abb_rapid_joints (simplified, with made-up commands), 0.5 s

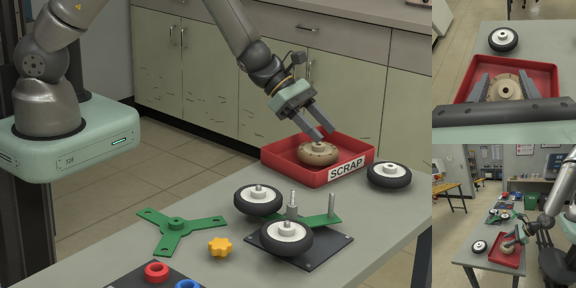R joints -37 35 9 115 -117 37 -37, 545 345 77, 80 10 -60, 13 -99 0, 51. Torso joints 452. Camera 1283 -805 662, -61 67 -42, 74 67 0
MoveAbsJ [-37.2,34.8,8.9,115.4,-117.2,37.3,-37.3], v10, fine, tool0;
g_MoveTo 50.8;
Set_torso [452.3];

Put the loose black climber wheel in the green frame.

MoveAbsJ [-35.4,43.6,5.2,96.2,-105.6,32.6,-51.7], v300, fine, tool0;
